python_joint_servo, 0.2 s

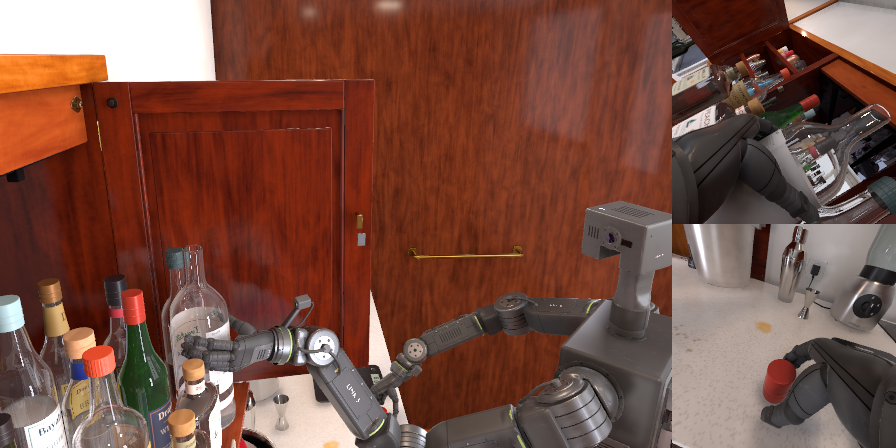R joints 75 12 -107 55 126 -29 -13, 590 50 939, -29 34 -90, 77 64 0, 54, tips 13 6 104, 20 72 106, 5 72 105, -8 34 56, -18 33 50. L joints 53 24 21 92 -46 -49 121, 547 615 1463, 83 46 31, 49 -87 -1, 81, tips 14 15 101, 17 -86 105, 3 -86 106, -11 -85 103, -23 -88 86. Torso joints 846. Camera -124 1041 1888, 63 -71 -31, -75 -67 0
right.servo_j([1.301, 0.213, -1.860, 0.957, 2.197, -0.508, -0.230])
right.gripper.move(0.054)
right.move_thumb(0.013, 0.006, 0.104)
right.move_index(0.020, 0.072, 0.106)
right.move_middle(0.005, 0.072, 0.105)
right.move_ring(-0.008, 0.034, 0.056)
right.move_little(-0.018, 0.033, 0.050)
left.servo_j([0.930, 0.426, 0.372, 1.608, -0.805, -0.860, 2.110])
left.gripper.move(0.081)
left.move_thumb(0.014, 0.015, 0.101)
left.move_index(0.017, -0.086, 0.105)
left.move_middle(0.003, -0.086, 0.106)
left.move_ring(-0.011, -0.085, 0.103)
left.move_little(-0.023, -0.088, 0.086)
torso.move(0.846)

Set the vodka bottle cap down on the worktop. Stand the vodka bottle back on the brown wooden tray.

right.servo_j([1.302, 0.214, -1.861, 0.960, 2.197, -0.507, -0.227])
right.move_middle(0.005, 0.073, 0.105)
right.move_little(-0.017, 0.033, 0.050)
left.servo_j([0.945, 0.424, 0.371, 1.602, -0.806, -0.866, 2.109])
left.gripper.move(0.074)
left.move_thumb(0.015, -0.020, 0.107)
left.move_index(0.017, -0.066, 0.107)
left.move_middle(0.003, -0.079, 0.106)
left.move_ring(-0.011, -0.079, 0.104)
left.move_little(-0.024, -0.086, 0.086)
